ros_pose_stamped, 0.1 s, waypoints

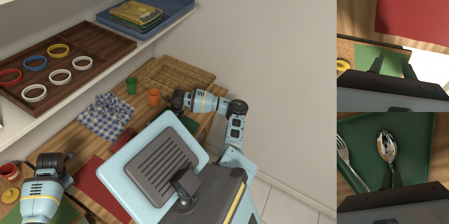R 465 -493 817, 0 0 -100, 1 -100 0, 7. L 605 153 914, 0 0 -100, -100 1 0, 48. Base. Camera 74 288 1867, 33 -59 -74, -83 -56 7
right_pose: {position: {x: 0.4646, y: -0.4930, z: 0.8169}, orientation: {x: -1.000, y: -0.004, z: 0.002, w: 0.002}}
right_gripper: {position: 0.0066}
left_pose: {position: {x: 0.6052, y: 0.1531, z: 0.9139}, orientation: {x: -0.704, y: 0.710, z: 0.000, w: 0.003}}
left_gripper: {position: 0.0477}
base: {forward: 0.0000, left: 0.0000, turn_left: 0.000}

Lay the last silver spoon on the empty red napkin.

right_pose: {position: {x: 0.4646, y: -0.4934, z: 0.8174}, orientation: {x: -1.000, y: 0.002, z: 0.003, w: -0.002}}
right_gripper: {position: 0.0000}
left_pose: {position: {x: 0.6045, y: 0.1530, z: 0.9140}, orientation: {x: -0.704, y: 0.710, z: 0.000, w: 0.003}}
base: {forward: -0.0005, left: -0.0008, turn_left: 0.000}
